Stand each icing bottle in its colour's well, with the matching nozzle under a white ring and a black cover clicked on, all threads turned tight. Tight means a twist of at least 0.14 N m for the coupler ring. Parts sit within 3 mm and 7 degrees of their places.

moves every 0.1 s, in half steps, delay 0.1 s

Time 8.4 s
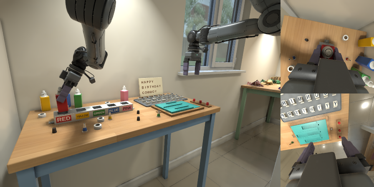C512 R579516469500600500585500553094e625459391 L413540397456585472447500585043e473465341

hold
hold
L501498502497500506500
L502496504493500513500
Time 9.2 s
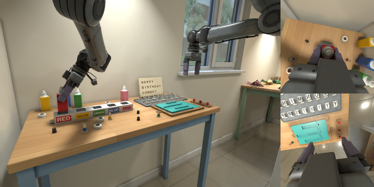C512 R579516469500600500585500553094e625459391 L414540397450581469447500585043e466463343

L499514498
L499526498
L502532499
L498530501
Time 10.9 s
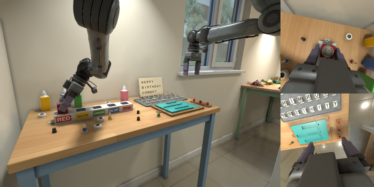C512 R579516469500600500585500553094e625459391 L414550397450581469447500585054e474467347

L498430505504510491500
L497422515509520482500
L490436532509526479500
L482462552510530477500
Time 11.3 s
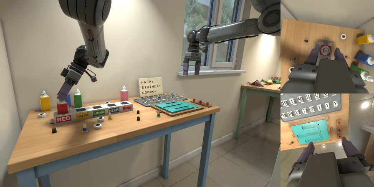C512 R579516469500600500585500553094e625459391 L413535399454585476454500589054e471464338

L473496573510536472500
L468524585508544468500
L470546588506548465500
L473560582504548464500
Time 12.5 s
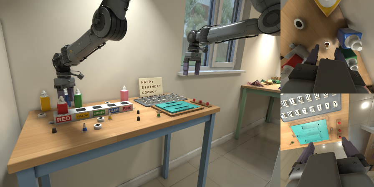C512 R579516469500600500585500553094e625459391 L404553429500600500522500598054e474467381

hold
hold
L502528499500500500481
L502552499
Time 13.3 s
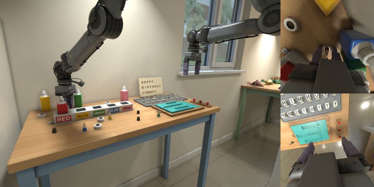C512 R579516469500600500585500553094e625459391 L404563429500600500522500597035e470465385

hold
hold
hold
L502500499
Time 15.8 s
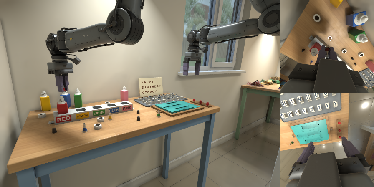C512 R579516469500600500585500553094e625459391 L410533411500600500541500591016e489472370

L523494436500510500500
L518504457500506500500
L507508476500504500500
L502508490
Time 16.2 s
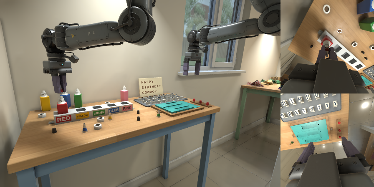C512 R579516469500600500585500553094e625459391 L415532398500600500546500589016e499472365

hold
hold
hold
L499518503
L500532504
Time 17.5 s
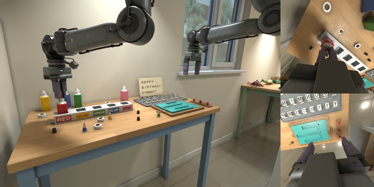C512 R579516469500600500585500553094e625459391 L415538398500600500547500588016e498472364

hold
hold
hold
hold
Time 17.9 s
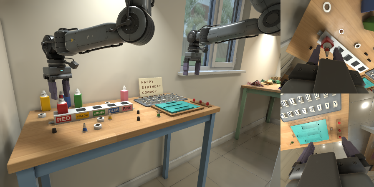C512 R579516469500600500585500553094e625459391 L415538398500600500547500588045e498472364

L500496500
L500472500500496500500
L502448504500490500500
L508444516500480500500
L516454530500470500500
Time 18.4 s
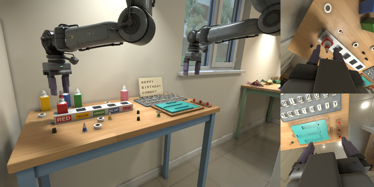C512 R579516469500600500585500553094e625459391 L415532398500600500544500590045e499472365

L529484550500460500500
L539518570500454500500
L547546579500448500500
L547562581500444500500
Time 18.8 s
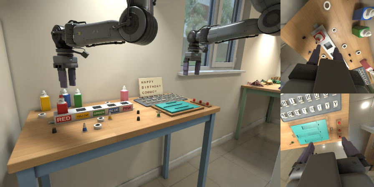C512 R579516469500600500585500553094e625459391 L421528409500600500516500599045e499472364

L547570581500442500500
L545572580500442500500
L538568568502448499500
L530562552503458501500
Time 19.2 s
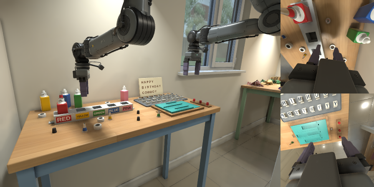C512 R579516469500600500585500553094e625459391 L431543427500600499471501596045e497472368

L519552531501468502500
L509540513500478500500e497498520
L500524504e498498508
L498510501
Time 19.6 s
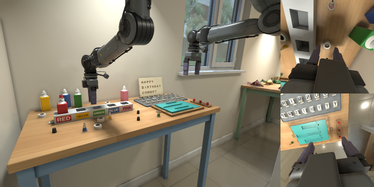C512 R579516469500600500585500553094e625459391 L436555435500600500447500585045e497472376

L500502500500500500500
hold
hold
hold
L502520499
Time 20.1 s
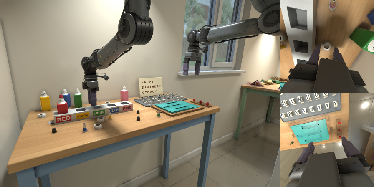C512 R579516469500600500585500553094e625459391 L436556435500600500447500585045e497471377

L501538497
L502534499
L501522502
L500512500
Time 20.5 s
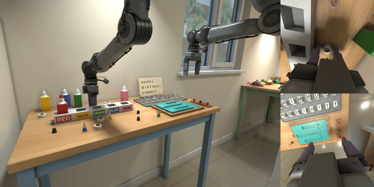C512 R579516469500600500585500553094e625459391 L436562435500600500447500585045e496471379

hold
hold
L500500500500500500479
hold
hold
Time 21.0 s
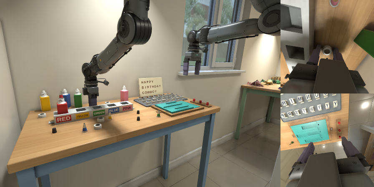C512 R579516469500600500585500553094e625459391 L436564435500600500447500585045e496471380

hold
hold
hold
L500494500500498500500
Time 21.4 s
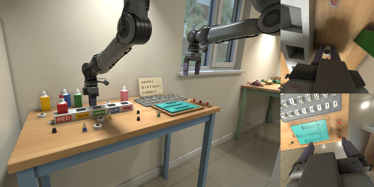C512 R579516469500600500585500553094e625459391 L436564435500600500447500585030e496471380

L500468500500490500493
L498438496500474500500
L489412479500438500500
L476398459500406500500
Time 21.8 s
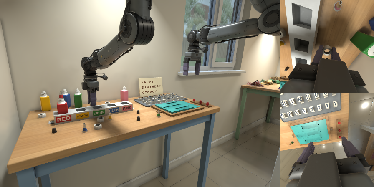C512 R579516469500600500585500553094e625459391 L435554434500600500433500575030e498471378

L465406437500392500500
L455418420499388498500
L447432408499388498500
L445444405497390499500
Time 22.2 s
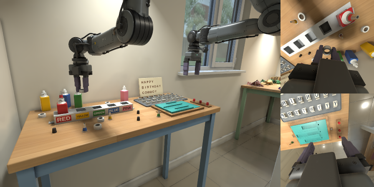C512 R579516469500600500585500553094e625459391 L427534419500600501400500502030e496472370

L449458412497400499500
L455472424500416500500
L468494444500438500500e489498488
L481512465499458498500e506502508
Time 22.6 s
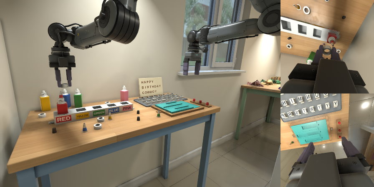C512 R579516468500600500585500553094e625459391 L417526401500600501423500437030e486471359

L492514484498480501500e509502513
L495508496498494501500e509502509
Le506502503
L500502500
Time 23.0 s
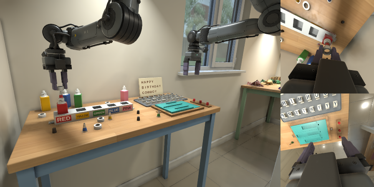C512 R579516469500600500585500553094e625459391 L415528398500600500432500426030e487471361

hold
hold
L500518500
L502534499
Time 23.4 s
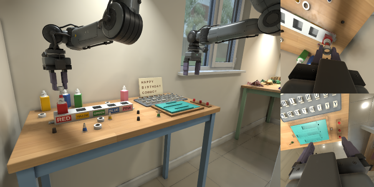C512 R579516469500600500585500553094e625459391 L415529398500600500432500426030e488472361

L503538501
L500534500
L500520500
L500508500
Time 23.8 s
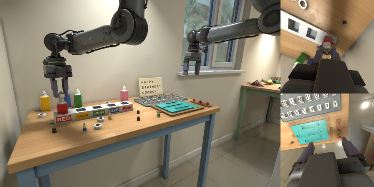C512 R579516469500600500585500553094e625459391 L415537398501600500432500426030e492472371

hold
hold
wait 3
L500502500
L500504500
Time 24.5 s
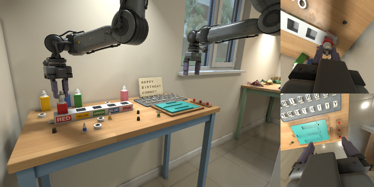C512 R579516469500600500585500553094e625459391 L415537398500600500432500426030e493472372

L500506500
hold
L500502500
hold
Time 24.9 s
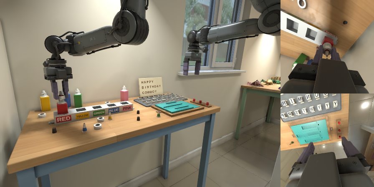C512 R579516469500600500585500553094e625459391 L415538398500600500432500426030e493472373

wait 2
L499504498
L500506500500506500500
L500504500500530500500
L500502500500558500500
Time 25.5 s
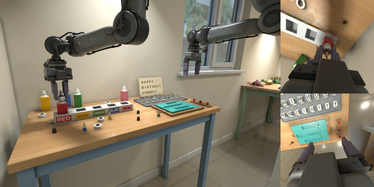C512 R579516469500600500585500553094e625459391 L415539398500600500429500430030e493472374

L499502498501584502500
L499502498501602502500
L500502500500610500500
L498502501500612500500
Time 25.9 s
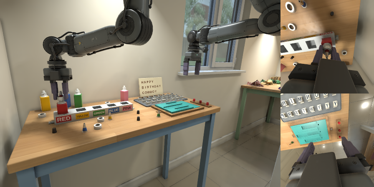C512 R579516469500600500585500553094e625459391 L415539398500600500400500490030e496472370

L498502501500612500500
L500502500501612502500
L500502500501612502500
L498502501500612500500
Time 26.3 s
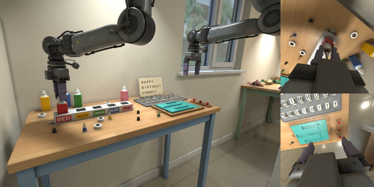C512 R579516469500600500585500553094e625459391 L415539398500600500429500570030e498472366

L498502501500612500500
L501502502500610500500
L501502502500610500500
L501502502500612500500
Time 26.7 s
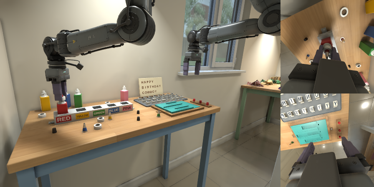C512 R579516469500600500585500553094e625459391 L415539398500600500507500600029e498472364

L500502500500612500500
L500502500500612500500
L500502500500610500500
L500502500500610500500
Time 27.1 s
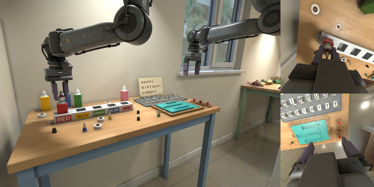C512 R579516469500600500585500553094e625459391 L415540398500600500581500559029e496472363

L500502500500610500500
L500502500500612500500
L502502499500612500500e459496483
L502502499500610500500
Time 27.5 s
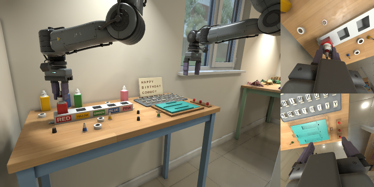C512 R579516469500600500585500553094e625459391 L415540398500600500597500477029e491472362

L502502499500610500500e458492477
L502502499500610500500e468492478
L500502500500612500500
L500502500500612500500e452482460
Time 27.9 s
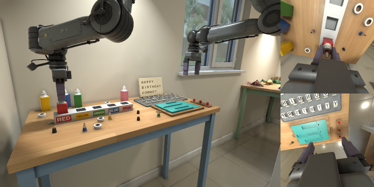C512 R579516469500600500585500553094e625459391 L415540398500600500546500411029e482470357

L499502498500610500500
L499502498500610500500e448476453
L499502498500612500500
L500502500500612500500e454472461
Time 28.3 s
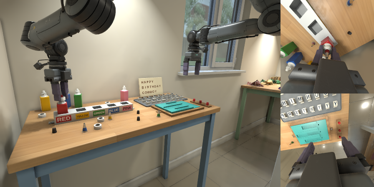C512 R579516469500600500585500553094e625459391 L415540398500600500462500407029e470466347

L499502498500610500500
L500502500500610500500e457470471
L500502500500612500500
L498502501500608500500e434446469
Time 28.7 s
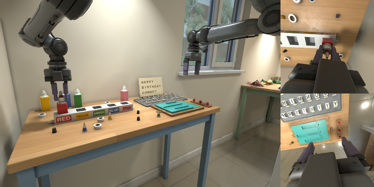C512 R579516469500600500585500553094e625459391 L415540398500600500405500469029e460459340

L498502501500596500500e417428471
L500502500500580500500e430436483
L500502500500558500500
L500502500500536500500e477478499
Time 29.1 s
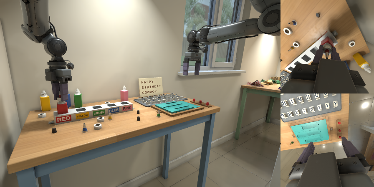C512 R579516469500600500585500553094e625459391 L415540398500600500407500536029e445446334

L500502500500518500500
hold
hold
L500502500500498500510
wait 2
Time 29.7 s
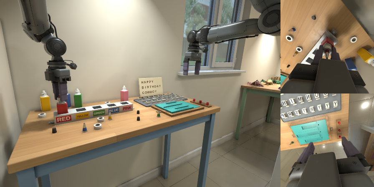C512 R579516469500600500585500553094e625459391 L415540398500600500412500548029e441443334

hold
hold
hold
L499498503500496500500
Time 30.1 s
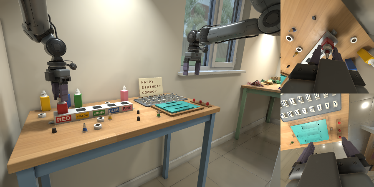C512 R579516469500600500585500553094e625459391 L415540398500600500412500547039e442443334

L501500502500472500500
L501500502500442500500
L500500500500416500500
L498500501501398502500e532530501
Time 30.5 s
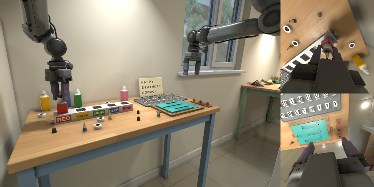C512 R579516469500600500585500553094e625459391 L415540398500600500402500518039e443445334

L500500500500392500500
L502500499500392500500e536532508
L498498501498390501500
L500500500500390500500e538532516
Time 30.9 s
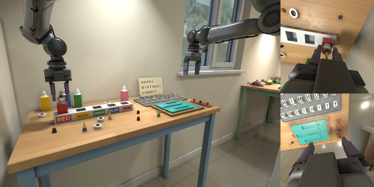C512 R579516469500600500585500553094e625459391 L415540398500600500420500440039e450451335

L500500500500390500500
L502500499500392500500e540532520
L498500501498392501500
L500500500498392501500e542530528
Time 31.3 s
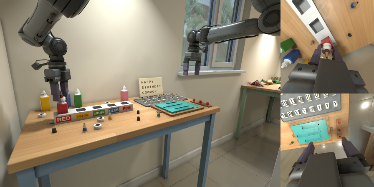C512 R579516469500600500585500553094e625459391 L415540398500600500493500400039e459458339

L501500502500390500500
L501502502500390500500e546528535
L498500501500390500500
L498500501500392500500e554528546
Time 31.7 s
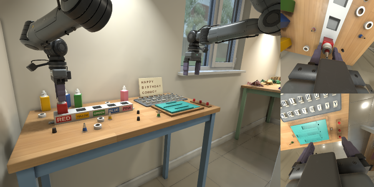C512 R579516469500600500585500553094e625459391 L415540398500600500570500429039e469465346

L498500501500392500500e578532565
L501500502500392500500
L504500500498392501500
L496498497498392501500
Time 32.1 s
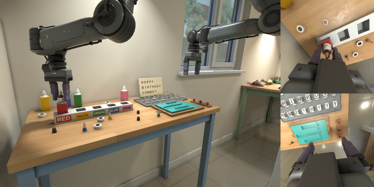C512 R579516469500600500585500553094e625459391 L415540398500600501600500505039e483471358

L497500499500390500500
L501500502500392500500
L500498500498392501500
L500500500498392501500
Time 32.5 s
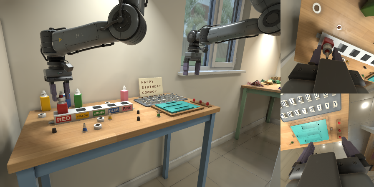C512 R579516469500600500585500553094e625459391 L415540398501600500562499578039e492472362

L500500500500392500500
L500500500500394500500
L498500501499404503500
L500500500498420501500
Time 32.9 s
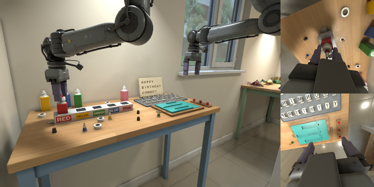C512 R579516469500600500585500553094e625459391 L415540398500600500484500599039e497472364

L500500500500444500500
L498500501501464502500
L500500500500482500500
hold
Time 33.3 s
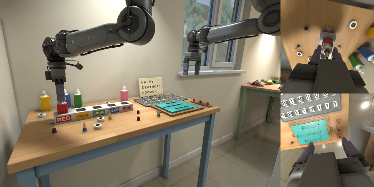C512 R579516469500600500585500553094e625459391 L415540398500600500448500585039e498472364

hold
hold
L499500498500500500484
hold
hold
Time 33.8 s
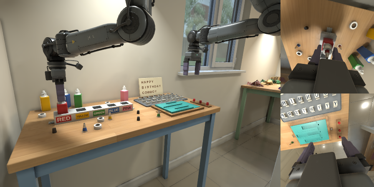C512 R579516469500600500585500553094e625459391 L415540398500600500447500585039e498472364

hold
hold
hold
L501500502500506500500
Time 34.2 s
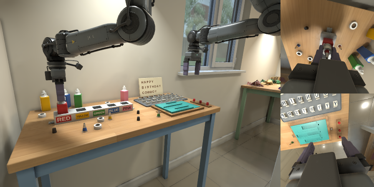C512 R579516469500600500585500553094e625459391 L415540398500600500447500585030e498472364

L500500500500530500493
L500500500500558500500
L500500500500584500504
L500500500500604500500
